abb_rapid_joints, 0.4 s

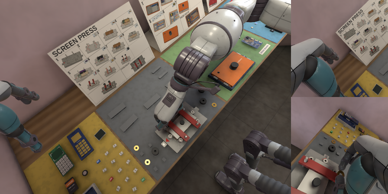R joints 121 12 -86 111 81 -57 11, 522 279 65, 0 1 -100, 1 100 1, 5, tips 24 39 133, 27 74 136, 9 55 81. L joints 19 107 31 89 113 -67 -10, 703 582 326, 0 0 -100, -95 30 0, 119, tips 21 14 152, 30 -130 154, 6 -130 154. Torso joints 284. Camera 395 442 648, 41 -26 -88, -68 -72 -10
T_ROB_R: MoveAbsJ [121.4,12.4,-86.0,111.0,80.6,-57.5,10.7], vmax, fine, tool0;
T_ROB_R: g_MoveTo 4.9;
T_ROB_R: Set_thumb [24.3,38.9,133.4];
T_ROB_R: Set_index [27.1,73.8,135.8];
T_ROB_R: Set_middle [9.0,54.5,81.0];
T_ROB_L: MoveAbsJ [19.4,107.2,31.3,88.9,113.0,-67.3,-10.3], vmax, fine, tool0;
T_ROB_L: g_MoveTo 119.0;
T_ROB_L: Set_thumb [21.4,13.6,151.9];
T_ROB_L: Set_index [29.9,-129.6,153.6];
T_ROB_L: Set_middle [5.8,-130.1,154.5];
Set_torso [284.3];

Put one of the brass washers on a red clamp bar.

T_ROB_R: MoveAbsJ [120.6,12.7,-86.2,111.0,80.2,-56.9,10.4], vmax, fine, tool0;
T_ROB_R: g_MoveTo 0.0;
T_ROB_R: Set_thumb [24.2,42.9,132.1];
T_ROB_R: Set_index [27.7,70.0,134.1];
T_ROB_R: Set_middle [9.0,54.1,81.6];
T_ROB_L: Set_thumb [21.4,13.5,151.9];
